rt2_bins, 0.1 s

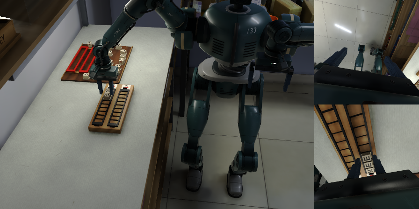R 293 -520 889, 1 0 -100, 6 -100 0, 36. L 398 121 1069, 0 0 -100, 0 -100 0, 110. Base. Camera 1467 -58 1790, -77 -16 -62, -19 98 -1

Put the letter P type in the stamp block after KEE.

0 124 125 133 128 128 128 172 128 128 128 128 128 128 0 128 128 128
